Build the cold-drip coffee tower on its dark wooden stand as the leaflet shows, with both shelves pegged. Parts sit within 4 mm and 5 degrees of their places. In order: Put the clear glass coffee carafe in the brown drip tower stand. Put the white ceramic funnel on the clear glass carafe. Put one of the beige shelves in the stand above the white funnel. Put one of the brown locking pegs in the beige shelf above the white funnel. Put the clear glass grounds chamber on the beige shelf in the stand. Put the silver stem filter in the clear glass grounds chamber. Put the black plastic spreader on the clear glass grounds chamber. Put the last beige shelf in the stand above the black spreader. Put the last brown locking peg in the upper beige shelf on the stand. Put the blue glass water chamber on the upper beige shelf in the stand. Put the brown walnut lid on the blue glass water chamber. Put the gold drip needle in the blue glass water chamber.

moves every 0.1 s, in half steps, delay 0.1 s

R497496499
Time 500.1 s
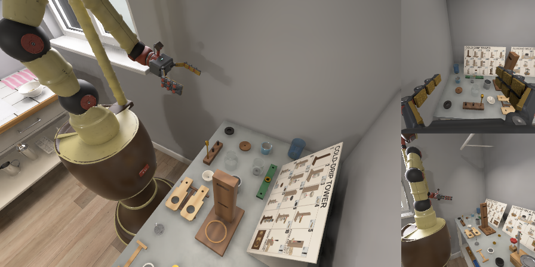C547 R479613421582531452452494413132e392500412

B495500500
B481500500
B466500500
B456500500
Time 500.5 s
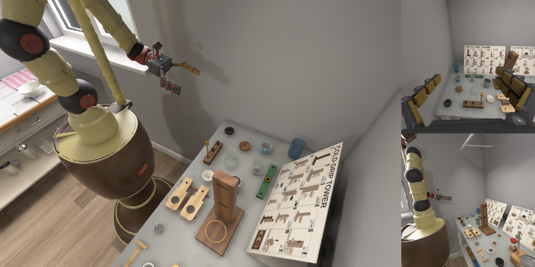C547 R476613422582532452452494413132e389500414

B455500500
B463500499
B478500500
hold
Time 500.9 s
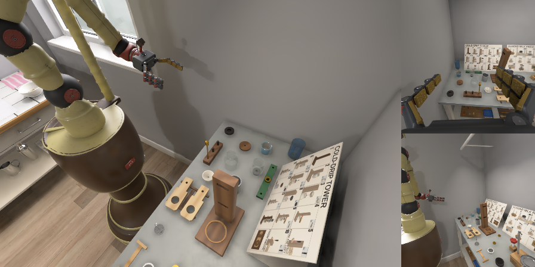C547 R459612432582530452452494413132e373500422

R511502490
hold
hold
R496498497500502500460
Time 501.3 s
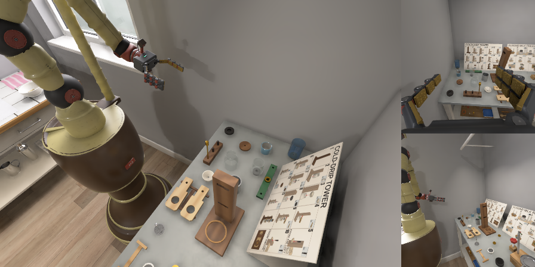C547 R460613432582531452452494413132e372500423

R527512478503510501500
R563530457506516504500
R580540446510520506500
R579538444510522506500
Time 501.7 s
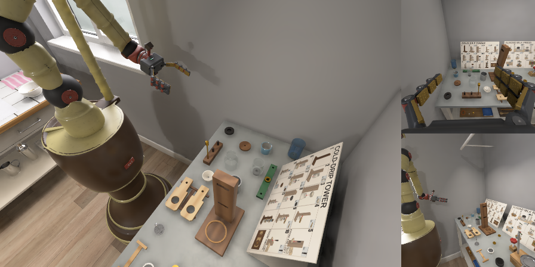C547 R468617426577534447444496417124e378502426

R575536444509522504500
R573536445509522504500
R575538444509522504500
R577540443509522504500
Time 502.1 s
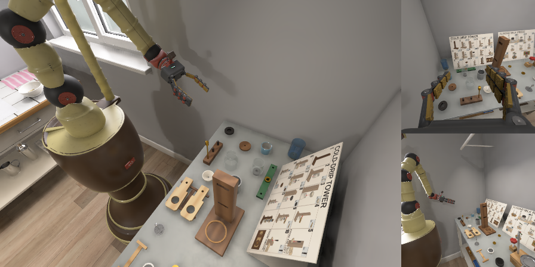C547 R485626414566541437431498427092e393507428

R578546445510522506500
R574550447510522506500
R566554453509522504500
R554558460509522504500
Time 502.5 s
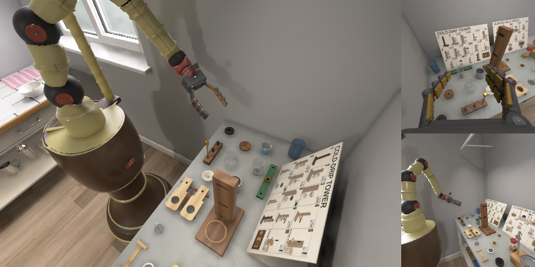C547 R500635404554548430421499439092e411514428

R542562468509522504500
R532566475510520502500
R522570482508518503500
R513574487508516503500
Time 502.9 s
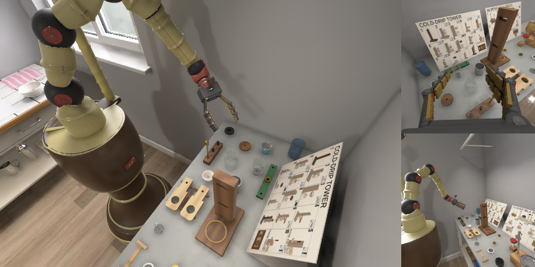C547 R511651397538554425411500454092e426525429

R505584493508518503500
R501594497510520502500
R500594496510518502500
R500588491508514503500
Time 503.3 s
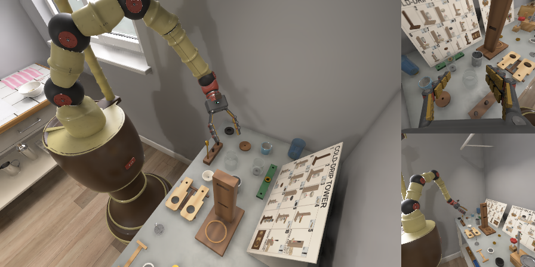C547 R513671395526560424405500468092e439539430

R500572482505508502500
R503554479503504501500
R501526484
R499506494
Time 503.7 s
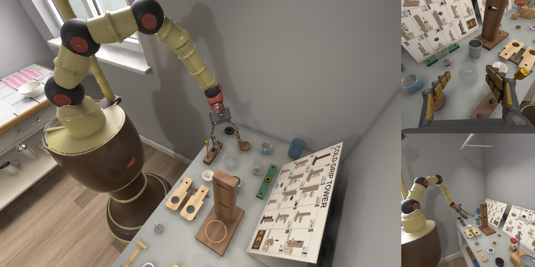C547 R514686392520562424403499474092e447551430

hold
hold
hold
hold
R496496497
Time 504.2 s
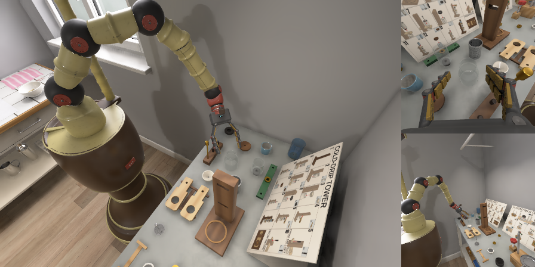C547 R514686392520562424404500474092e447552429

R495494498
hold
hold
hold
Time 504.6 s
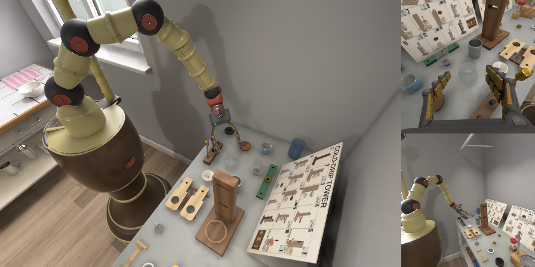C547 R514686391520562424404500474092e447552429

R502508490500500500490
R504522480
R503532474
R503534476502498499500
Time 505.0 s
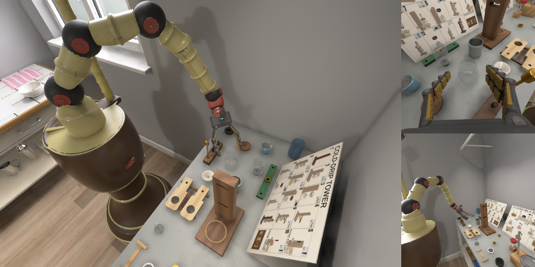C547 R515689389520562424403499474092e449554428

R503534476
R503532479499500498496
R501524484499500498500
R499516489
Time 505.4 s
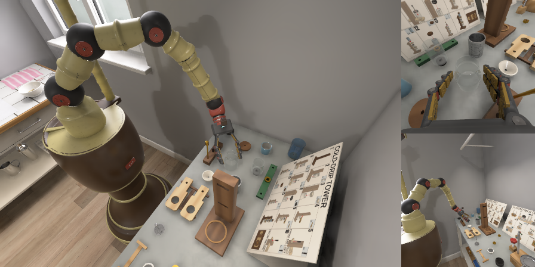C547 R516697384521562424404500474080e452560426

R499504494
hold
hold
R497496499500500500483
hold
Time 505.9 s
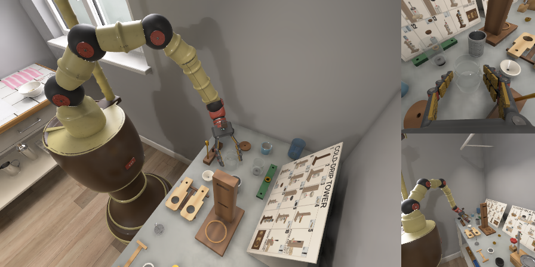C547 R516699383521562425404500473080e453562425

hold
hold
hold
hold
hold
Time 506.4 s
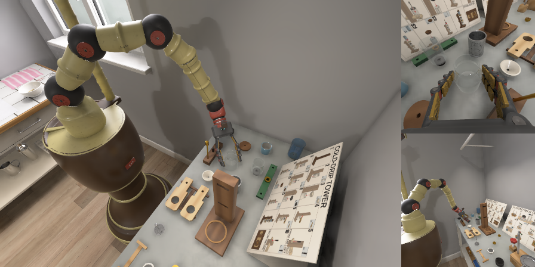C547 R516699383521562425404500473072e453562425

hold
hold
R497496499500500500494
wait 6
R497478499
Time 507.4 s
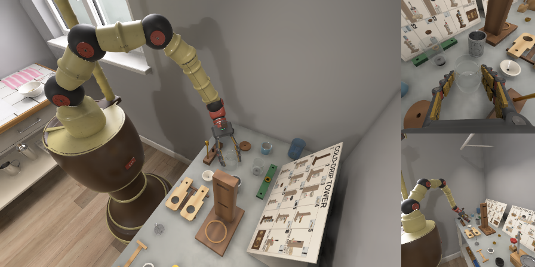C547 R516699383521562425404500473067e453562425

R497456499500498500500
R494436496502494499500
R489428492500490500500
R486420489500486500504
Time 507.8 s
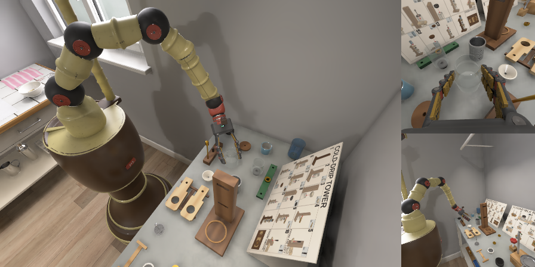C547 R516692383523563425404500471068e450555424

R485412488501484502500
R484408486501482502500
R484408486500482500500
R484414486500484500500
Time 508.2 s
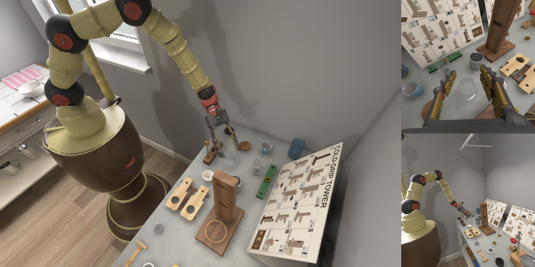C547 R513674381532563429409500459062e439538420

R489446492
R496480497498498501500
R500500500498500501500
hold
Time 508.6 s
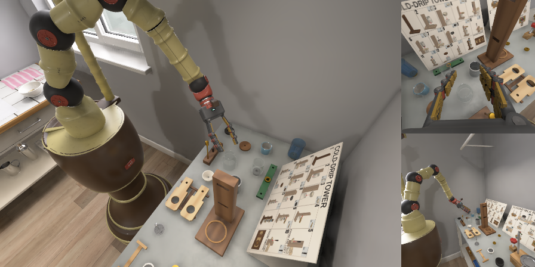C547 R511662379537564432412501452062e431529417

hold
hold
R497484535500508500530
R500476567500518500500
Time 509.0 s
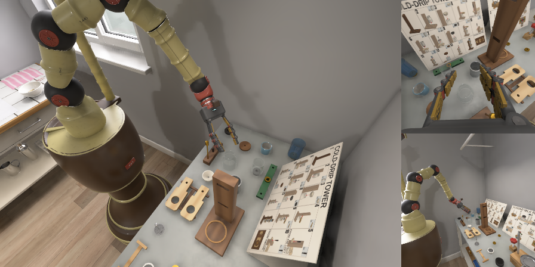C547 R511663379537563432412500452062e431529417

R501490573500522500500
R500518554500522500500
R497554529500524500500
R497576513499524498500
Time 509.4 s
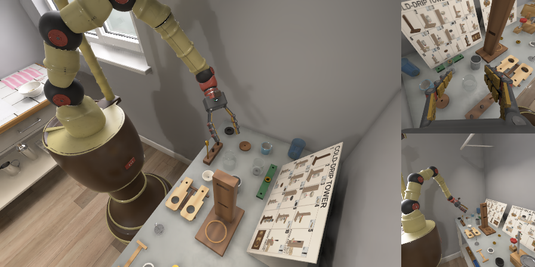C547 R512662392527563427406500465089e435532426

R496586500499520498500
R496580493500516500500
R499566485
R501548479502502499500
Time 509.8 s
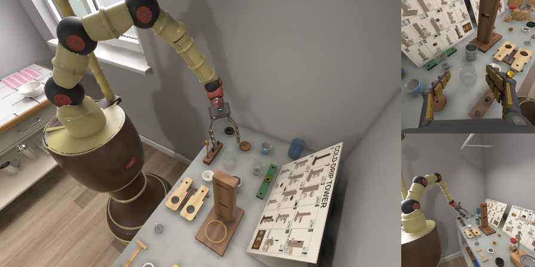C547 R512680393515562423402500481092e446548430

R499524485
hold
hold
hold
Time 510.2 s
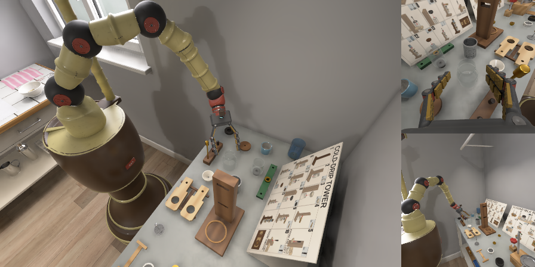C547 R512687390514563424402500482092e449553429

hold
hold
R503514487499500498490
R504532478
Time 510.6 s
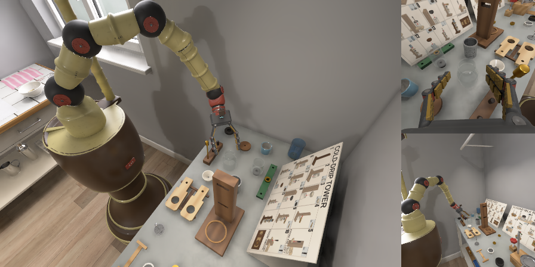C547 R512687390514563424402500481092e449553429

R503544471
R503542471500500500500
R501532479500500500491
R498520487
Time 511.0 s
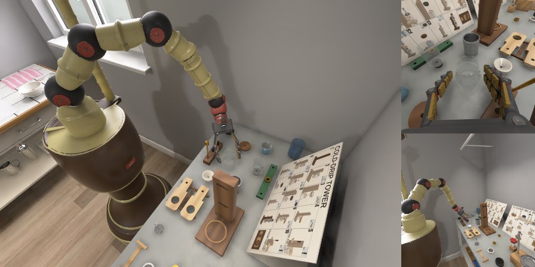C547 R514695385514562423402500482082e452561426

R497508495
hold
hold
R499496498500500500481
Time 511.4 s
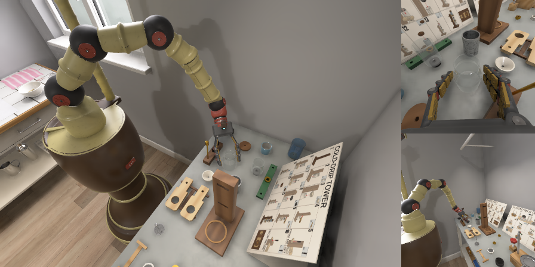C547 R514699384514562423402500482080e454563426

hold
hold
hold
hold
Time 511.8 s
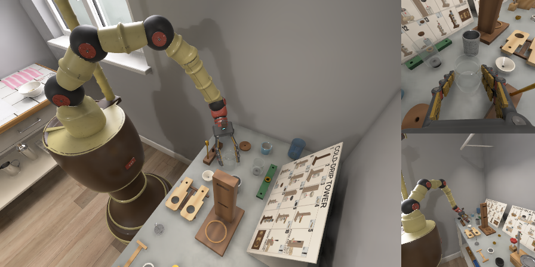C547 R514699383514562423402500482068e454564425

hold
hold
R496496500502500499490
hold
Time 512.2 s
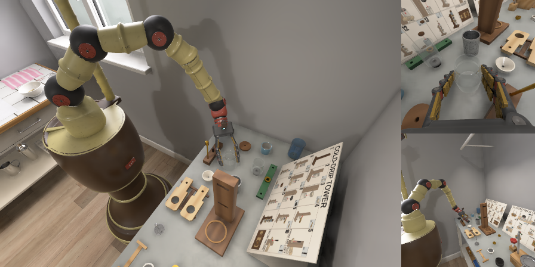C547 R514699383514562423402500482068e454564425

R497496499500500500500
hold
hold
R497496499
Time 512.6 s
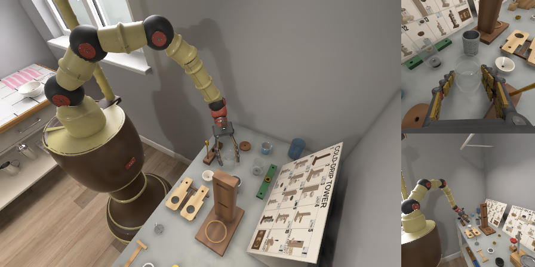C547 R514699383514563423402500482068e454563425

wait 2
R497476499
R497454499
R497434499
R495426498
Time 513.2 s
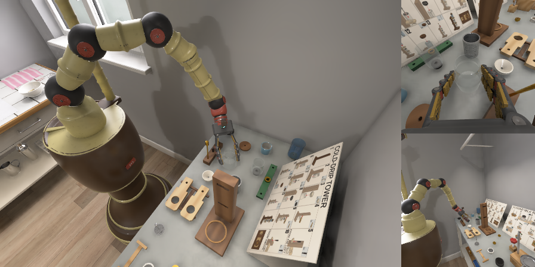C547 R514695383514563423402500482068e452560425

R495418498500500500500
R492414497500498500500
R483412493501492502500
R475412490504486503500
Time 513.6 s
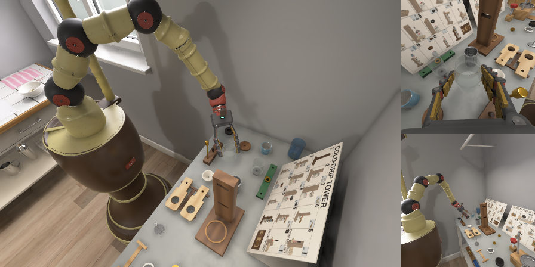C547 R513679383515563424402500480068e446546424

R463412485505480502500
R453412483505476502500
R450414481506472504500
R452416480504472504500
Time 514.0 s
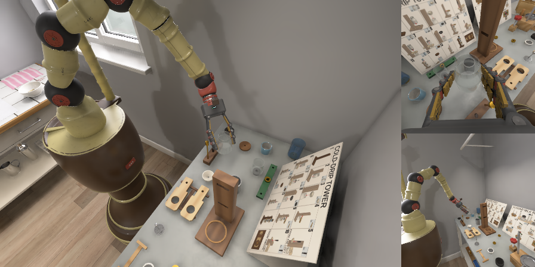C547 R506661381526566429406500466068e431527418

R452424472504472504500
R454432467506472504500
R458442456507472505500
R460450448505472506500
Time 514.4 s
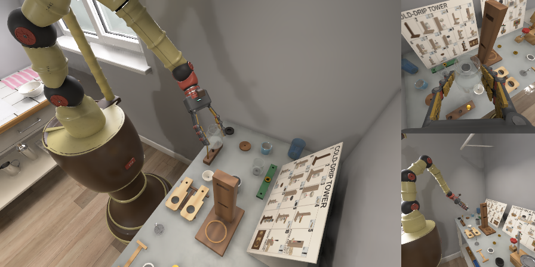C547 R497645375539570440416500446068e409511410

R463460440504474504500
R466470432504474504500
R467480421503472505500
R468488411503470505500
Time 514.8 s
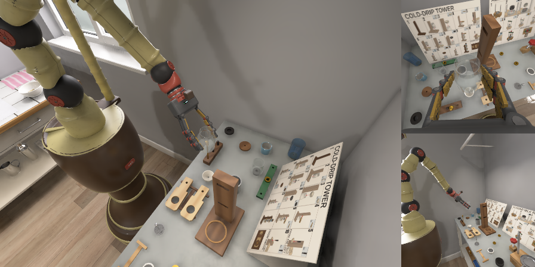C547 R489637363547574452429500430068e392503402

R469494404503470505500
R467494400502470504500
R469494408501474502500
R469494421500478500500
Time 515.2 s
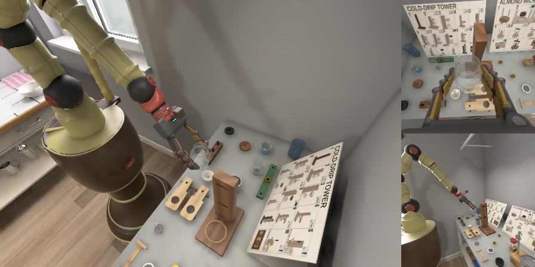C547 R483636343554577466447500415068e381505395

R475496428497478499500
R477496429496478497500
R484502432497478495500
R489512438498480492500e509548473
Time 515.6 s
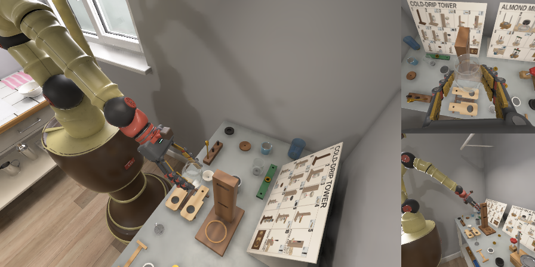C547 R478636327560577477463500407068e370520395

R496528448498478492500
R506542454498474492500e536540444
R513558460498472492500e550540426
R522574464497470490500
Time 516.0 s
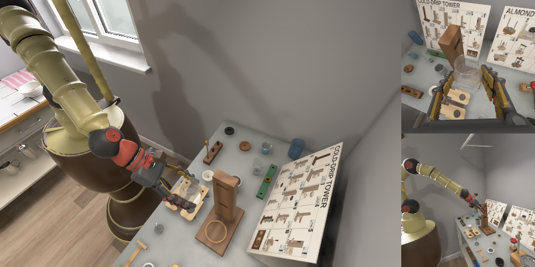C547 R478642316567573488481501402068e374530387

R530586471499468489500
R534588478498468487500
R534588483499472489500
R531584486499474489500
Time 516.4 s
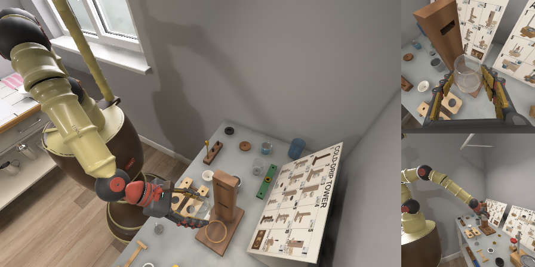C547 R484660309573568505505502400068e385544369

R530580489500474491500
R529578490500476491500
R526570494499482494500
R522556500e535550458
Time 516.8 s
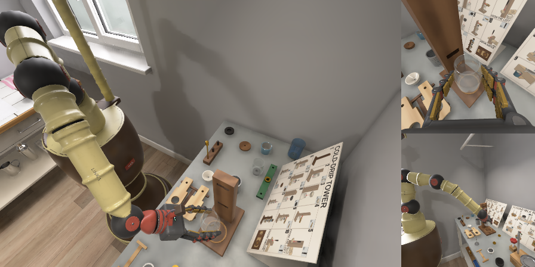C547 R491677305575563520525501403068e394562354

R516536505499498498500
R508516507
hold
hold
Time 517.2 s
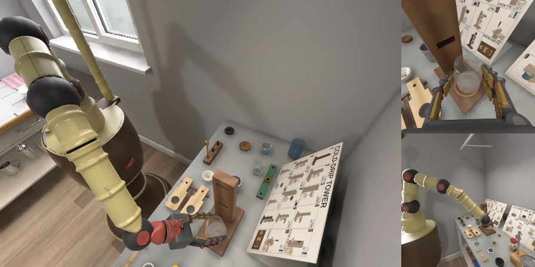C547 R494687305575562524530500404068e398569349

hold
hold
hold
R502496504
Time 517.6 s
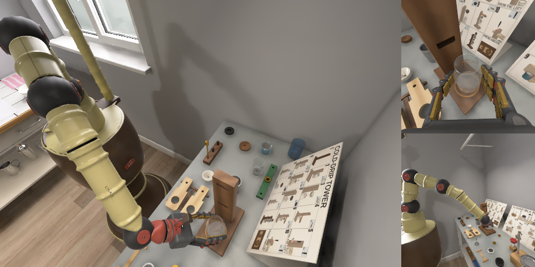C547 R494687305575562523529500404068e399569349

hold
hold
hold
R497498504
R497500504
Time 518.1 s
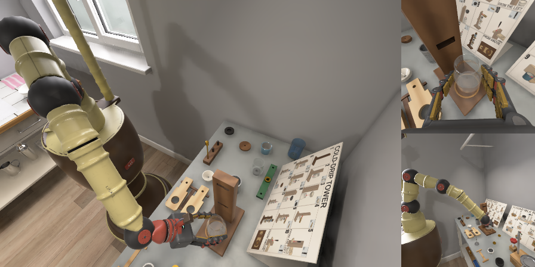C547 R495687306575562523529500404068e399569349

R497504504
R499506503
R499506503
R497506504
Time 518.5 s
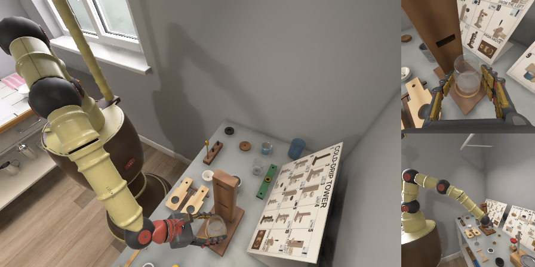C547 R494688306575562523529500404068e399570349

R497506504
R497504504502500499500
R497504504
R497506504
